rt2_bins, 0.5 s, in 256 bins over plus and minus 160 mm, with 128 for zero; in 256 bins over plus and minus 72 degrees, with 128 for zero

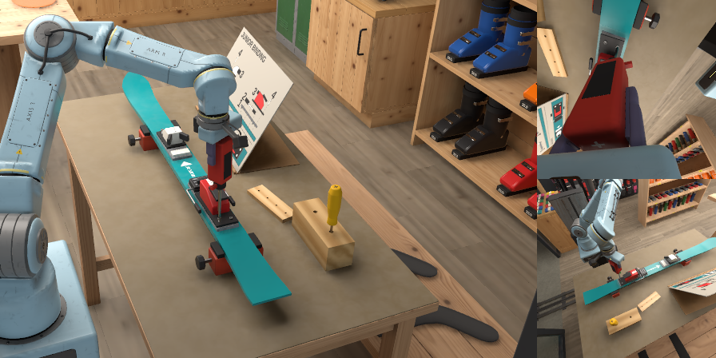R 504 124 263, 0 1 -100, -86 -50 -1, 41. Base. Camera 41 -1103 1069, 37 75 -55, 91 -41 5

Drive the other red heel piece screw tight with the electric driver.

0 128 128 127 128 128 128 142 128 128 128
